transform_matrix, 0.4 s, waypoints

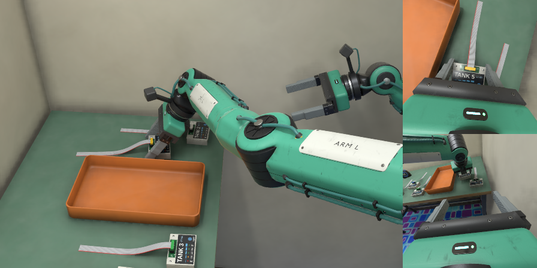R 643 -47 141, 63 70 -35, 74 -67 -2, 110. L 849 241 21, 32 47 -82, 82 -58 -1, 74. Camera 83 722 788, 59 -50 -63, -64 -77 1
right matrix: 0.245 0.741 0.625 0.643 0.245 -0.672 0.699 -0.047 0.938 -0.018 -0.346 0.141; gripper: 0.110
left matrix: 0.475 0.818 0.325 0.849 0.668 -0.576 0.472 0.241 0.573 -0.007 -0.820 0.021; gripper: 0.074

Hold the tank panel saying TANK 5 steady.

right matrix: 0.202 0.772 0.602 0.614 0.344 -0.632 0.695 0.009 0.917 0.066 -0.393 0.198; gripper: 0.094
left matrix: 0.476 0.817 0.325 0.833 0.710 -0.575 0.407 0.229 0.519 0.037 -0.854 0.122; gripper: 0.064
